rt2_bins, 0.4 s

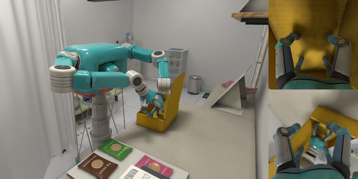R 525 -122 943, 31 56 -77, -88 48 0, 90, tips 0 -51 123, 51 0 123, 0 52 123, -50 0 123. L 506 -3 815, 1 0 -100, 69 72 0, 89, tips 0 51 123, 52 0 123, 0 -51 123, -51 0 124. Base. Camera 857 -856 1327, -51 79 -34, 84 55 2

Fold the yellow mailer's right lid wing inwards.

0 142 137 127 128 128 117 74 128 128 128 128 128 128 128 128 128 127 128 128 128 128 128 128 128 128 74 128 128 128 128 128 128 128 128 128 128 128 128 128 128 128
